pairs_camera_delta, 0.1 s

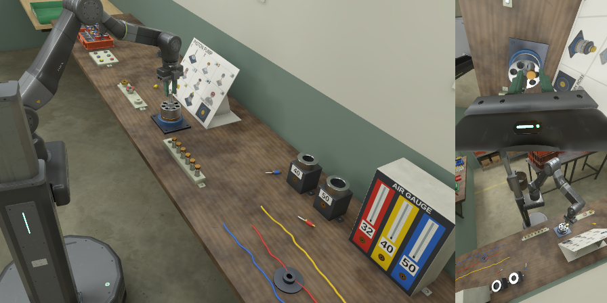R -253 -262 1648, -8 81 59, 70 -37 61, 32. Base. Camera 911, 8 -81 -58

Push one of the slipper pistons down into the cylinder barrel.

position x=+0 y=-12 z=-9 | base forward=+0 left=+0 turn_left=+0.0
